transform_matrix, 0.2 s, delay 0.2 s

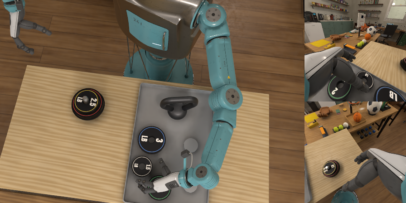R 476 -258 293, -15 65 -74, 74 -42 -52, 85, tips 15 -3 124, 21 96 126, 4 97 126. L 658 303 124, -20 -68 -71, -96 28 1, 96, tips 15 9 124, 21 -102 125, 4 -102 125. Base. Camera 810 378 1313, -31 -16 -94, -49 87 1
right matrix: 0.653 0.742 -0.151 0.476 0.629 -0.421 0.654 -0.258 0.422 -0.521 -0.742 0.293; gripper: 0.085; thumb: 0.015 -0.003 0.124; index: 0.021 0.096 0.126; middle: 0.004 0.097 0.126
left matrix: -0.191 -0.961 -0.198 0.658 -0.682 0.275 -0.678 0.303 0.706 0.005 -0.708 0.124; gripper: 0.096; thumb: 0.015 0.009 0.124; index: 0.021 -0.102 0.125; middle: 0.004 -0.102 0.125
base: 0.000 0.000 0.000

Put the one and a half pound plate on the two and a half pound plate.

right matrix: 0.653 0.743 -0.150 0.476 0.629 -0.421 0.654 -0.258 0.422 -0.521 -0.742 0.293; gripper: 0.084
left matrix: -0.191 -0.961 -0.198 0.655 -0.682 0.275 -0.678 0.293 0.706 0.005 -0.708 0.108; thumb: 0.015 0.008 0.124
